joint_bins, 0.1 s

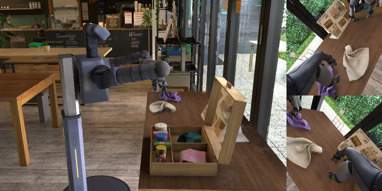R joints 102 33 -97 124 61 -87 96, 478 -70 193, 0 0 -100, 100 -5 0, 34, tips 15 22 124, 23 71 125, 6 71 125, -10 40 66, -22 40 59. L joints 72 53 -60 101 85 -70 -5, 561 195 193, 0 0 -100, -65 76 0, 33, tips 15 -23 124, 23 -71 125, 6 -71 125, -10 -40 66, -21 -39 59. Torso joints 678. Base. Camera -261 -1783 743, 33 90 -30, 94 -35 -2

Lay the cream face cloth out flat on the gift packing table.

128 128 128 128 128 128 128 91 128 128 128 128 128 128 128 128 128 128 128 128 128 128 128 128 128 128 128 128 128 128 89 128 128 128 128 128 128 128 128 128 128 128 128 128 128 128 128 128 128 133
